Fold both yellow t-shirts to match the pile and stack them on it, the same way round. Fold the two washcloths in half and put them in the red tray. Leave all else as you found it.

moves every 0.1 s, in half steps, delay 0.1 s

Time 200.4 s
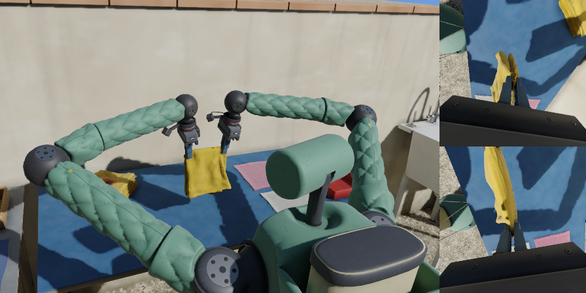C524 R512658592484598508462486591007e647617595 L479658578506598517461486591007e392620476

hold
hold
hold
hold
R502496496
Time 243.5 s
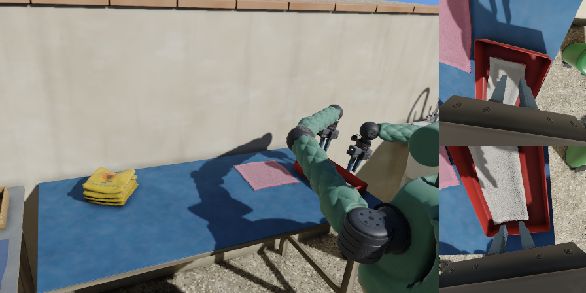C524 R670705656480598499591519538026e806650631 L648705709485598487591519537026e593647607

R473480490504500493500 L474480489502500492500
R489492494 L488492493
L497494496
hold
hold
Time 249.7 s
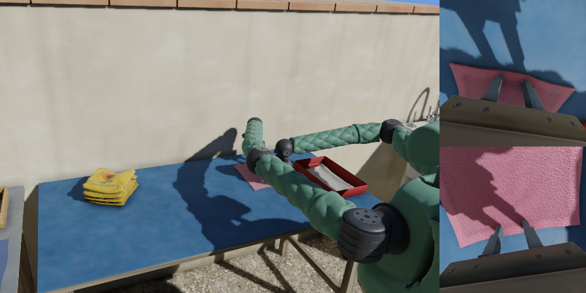C524 R583732662493598516592500538042e710650654 L560732715505599487592500538042e552666594

R501502498500500500490 L502502496500500500490
R501502498500500500490 L502502496500500500490
R501504498500500500490 L502502496500500500490
R501504498500500500490
R501502498500500500490 L500502496500500500490
R501502498500500500490 L500502496500500500490
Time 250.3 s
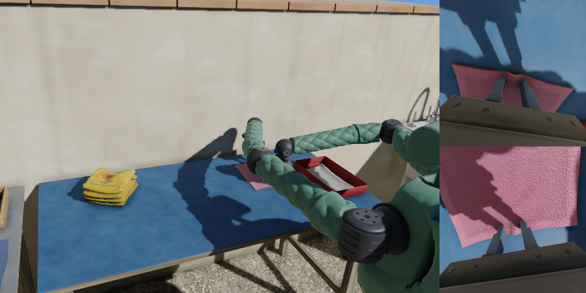C524 R583732662493598516592500538030e710650654 L560732715505599487592500538033e553666594

R501502498500500500490 L502502496500500500490
R501502498500500500490 L502502496500500500490
R501502498500500500494 L502502496500500500490
R501504498500500500494 L502502496500500500493
R501504498500500500494 L502502496500500500494
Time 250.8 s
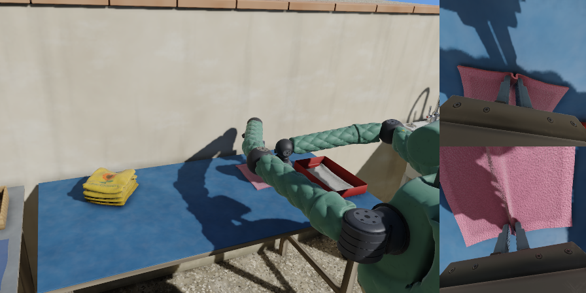C524 R583732662493598516592500538008e710650654 L560732715506599487592500538009e553667594

hold
hold
R502494496 L503494495500500500495
R503484495498500499500 L503482495
R502466492e491508500 L506464492498500499500e534492518
R503448490498500499500e490484497 L507446490
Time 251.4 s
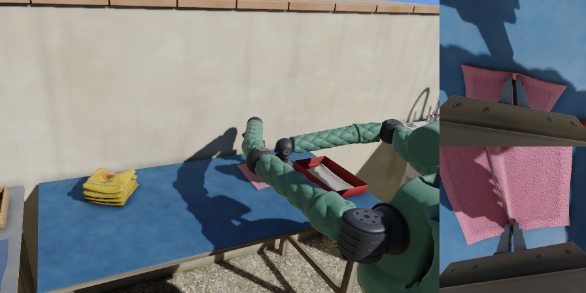C524 R583730662494599515592500538005e711650654 L560730715506599487592500538005e552666594

R505436487498500499500e497474496 L508434489
R507434488498500499500e497476496 L509434487
R508438489e499484497 L509436487
R510438490496500498500e499484497 L511438488502500501500
R514440487e505486498 L512440486501500503500
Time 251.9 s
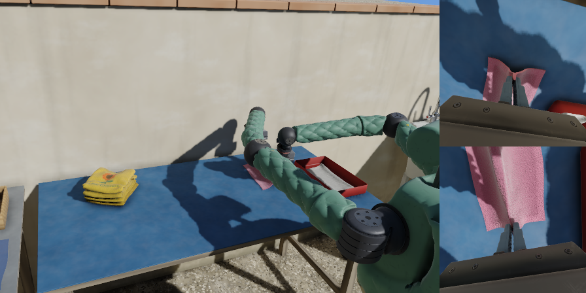C524 R584715659494599514592500538005e713642653 L562714712506599487592500538005e550657592

R516440483497500501500e510486498 L516442483501500503500
R520442479497500501500e516490500 L520440479501500503500
R524444476496500503500e521490500 L522442476501500503500
R525446475496500503500e525490500 L526446473502500505500
R528450472496500503500e523488499 L528450472
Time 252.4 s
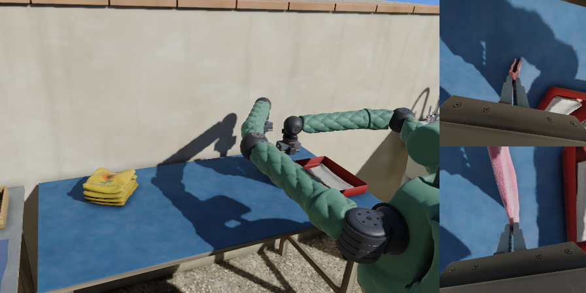C524 R589700655493599511592502538005e718635653 L567700708503599488592502538005e545648589

R532456470495500502500 L534454470500500504500
R538460471495500502500 L539460469500500504500
R544470469495500502500 L545472467501500507500
R550480470494500503500 L546478468501500507500
R552484471494498503500 L551484473
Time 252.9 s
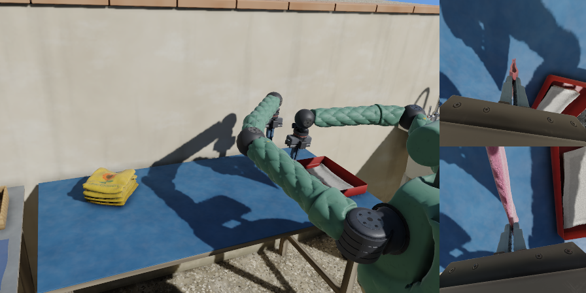C524 R599691647491599507592506538005e728631652 L576691700498599489592506538005e541642585

R554486475494498503500 L556486476500500504500
R555490477496500503500 L558490476501500507500e524492515
R557492478496500503500 L557490478
R558490481496500503500e556510496 L556490480500500504500
R558492481494500503500e557510494 L558492481500500504500
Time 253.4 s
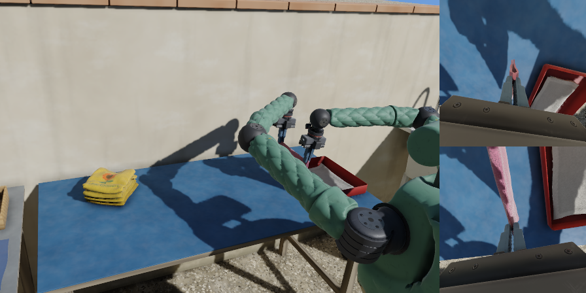C524 R613689642488599503592510538005e743632651 L591688694493599489592510538005e541637584

R555494482e555514495 L557494483502502505500
R551496484496500503500e550518495 L551496484
R538496488497500501500 L538496488501500503500
R525496491 L525496491
hold
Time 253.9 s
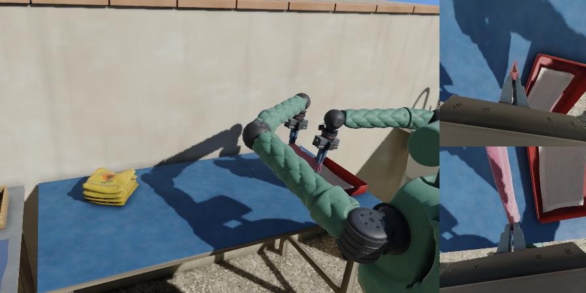C524 R626688638485599500592514538005e759633649 L603688691489599490592514538005e545636586

R502498496
hold
hold
hold
hold
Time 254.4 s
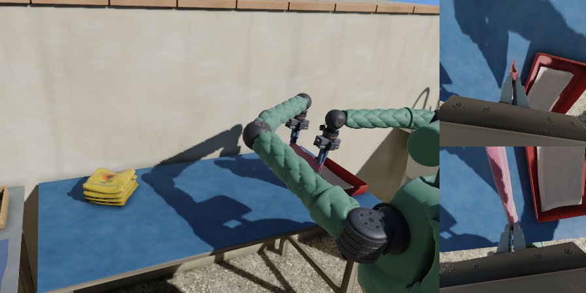C524 R627688638486599500592513538005e760633649 L604688691490599490592514538005e546636587

R498496495 L501496498
hold
hold
L499498497
hold
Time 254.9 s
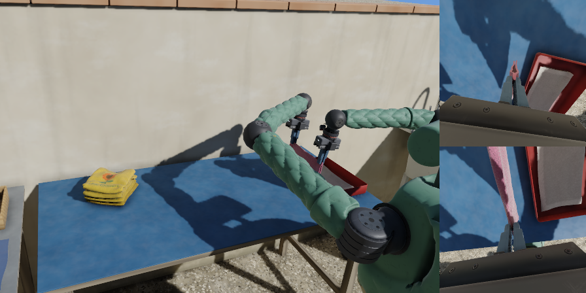C524 R627688638486599500592513538005e760633649 L605688691489599490592514538005e546635587

hold
R499496497499500502500
hold
hold
hold
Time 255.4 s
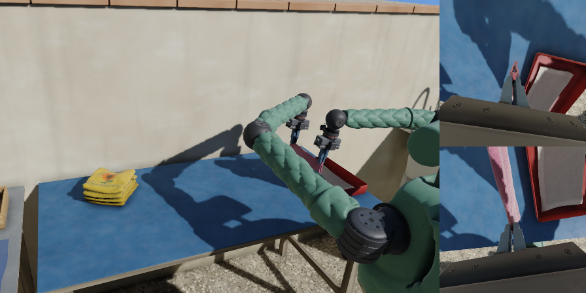C524 R627688638485599499591514538005e760633649 L605688691489599490592514538005e546636587

hold
hold
hold
hold
hold
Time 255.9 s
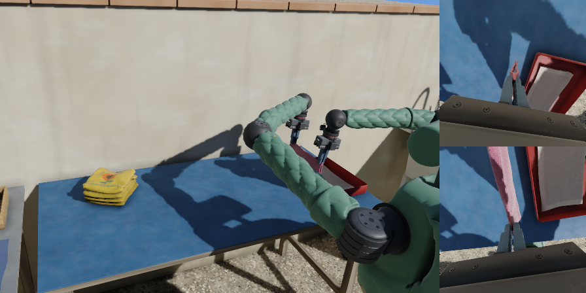C524 R627688638485599499591514538005e760633649 L605688691489599490592514538005e546636587

hold
hold
hold
hold
hold
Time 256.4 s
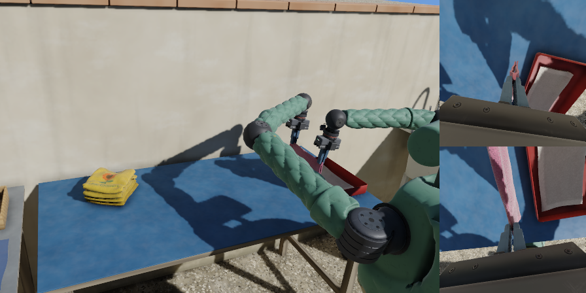C524 R627688638485599499591514538005e760633649 L605688691489599490592514538005e546636587

hold
hold
R500498496 L502496496
R506496497 L505494498
R513494500 L513492500499500502500
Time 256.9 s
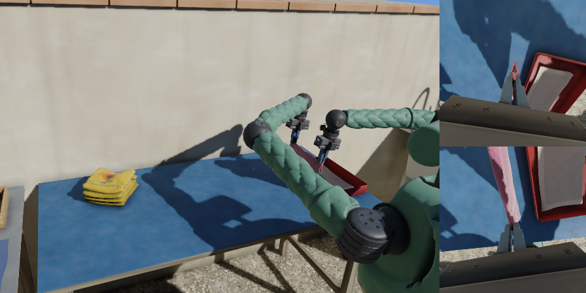C524 R627688638485599499591514538005e760633649 L605688691490599490592514538005e546636587

R526490502 L528490503
R538488505499500502500 L540490506501500503500
R545490508 L546490507500500504500
R547492509499500502500 L545492508e554504531
R547494509499500502500 L546494511498500504500e557502528
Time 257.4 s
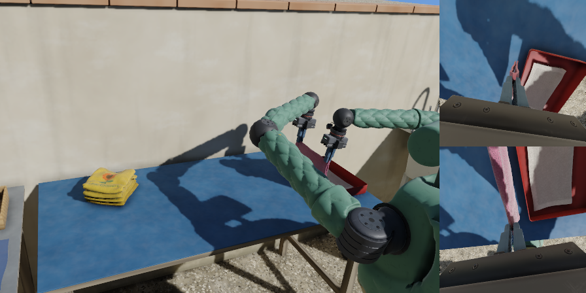C524 R636686640484599499591515538005e769635647 L614686693487599489591516538005e553635590

R544496510498500504500 L544496512e556508530
R537510511498500504500 L540508510500500504500e553516528
R533524511497500505500 L531524510499500506500e552526530
R525536509497500505500 L525536509499500506500e548528528
R520540506497500505500 L521540507497500505500e544528524
